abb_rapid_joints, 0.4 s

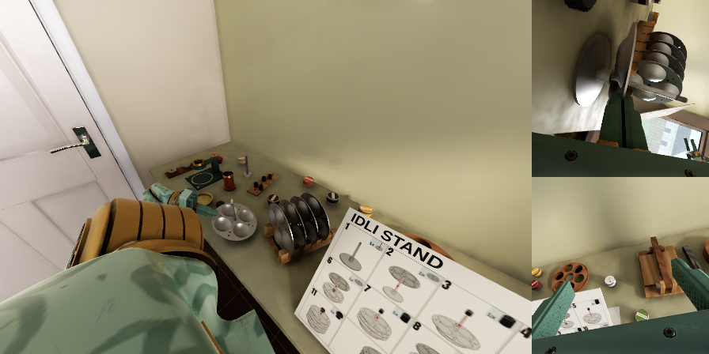R joints 29 110 19 135 -105 65 28, 440 -296 455, 85 18 -50, 22 -98 1, 110. L joints -27 31 66 78 -105 125 -49, 211 559 68, 73 -62 -29, 21 -20 96, 1. Torso joints 284. Base. Head 59 34. Camera 134 75 537, 43 70 -56, 85 -52 0
T_ROB_R: MoveAbsJ [29.3,109.9,19.4,135.1,-105.0,64.6,28.4], vmax, fine, tool0;
T_ROB_R: g_MoveTo 110.0;
T_ROB_L: MoveAbsJ [-27.3,31.1,66.0,77.8,-105.2,124.9,-48.6], vmax, fine, tool0;
T_ROB_L: g_MoveTo 1.1;
Set_torso [283.6];
Set_base [0.0,0.0,0.0];
Set_head [58.6,34.3];

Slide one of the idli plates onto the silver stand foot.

T_ROB_R: MoveAbsJ [29.3,109.9,19.5,135.1,-105.1,64.6,28.5], vmax, fine, tool0;
T_ROB_L: MoveAbsJ [-27.3,31.1,65.3,77.8,-105.9,123.7,-48.8], vmax, fine, tool0;
T_ROB_L: g_MoveTo 0.0;
Set_base [0.0,0.1,0.0];
Set_head [58.5,34.3];
